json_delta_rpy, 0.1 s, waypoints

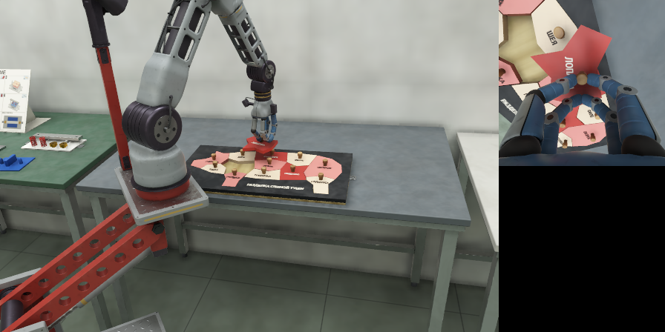R 699 179 95, 2 1 -100, 87 50 2, 11, tips 18 -13 145, 18 14 145, -18 5 146, -18 -5 146. Base. Camera 54 -1172 739, 35 82 -45, 91 -42 -6

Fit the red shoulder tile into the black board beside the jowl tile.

{"arm": {"position": {"x": -37.2, "y": -8.2, "z": -0.5}, "rotation": {"roll": 0.2, "pitch": 0.7, "yaw": 8.0}, "grip": 0.00, "thumb": {"thumb_x": -0.1, "thumb_y": 19.3, "thumb_z": -10.3}, "index": {"index_x": 0.0, "index_y": -28.9, "index_z": -15.4}, "middle": {"middle_x": 0.0, "middle_y": -29.8, "middle_z": -19.4}, "ring": {"ring_x": 0.0, "ring_y": 30.0, "ring_z": -19.4}}, "base": {"forward": 0.4, "left": -0.1, "turn_left": 0.0}}
